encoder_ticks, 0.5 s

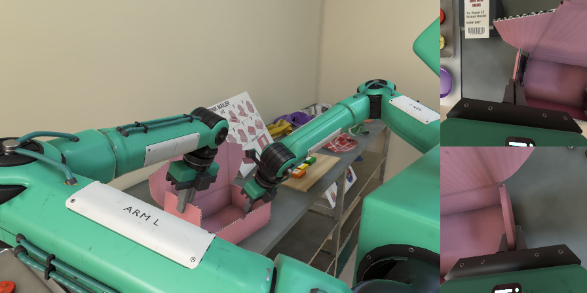R joints 106 34 -114 117 -115 67 -92, 589 -111 21, 48 3 -88, 5 -100 -1, 9. L joints 111 33 -100 111 89 -92 78, 565 134 134, 27 19 -94, 6 -98 -18, 2. Torso joints 495. Base. Camera 19 463 501, 73 -60 -33, -65 -76 -4
3255,2434,755,3378,741,2807,998,9,3308,2418,913,3306,3057,996,2940,2,495,0,0,2048

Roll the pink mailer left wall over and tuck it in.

3248,2427,746,3381,705,2812,1027,0,3313,2342,912,3264,3066,957,2951,16,494,0,0,2048
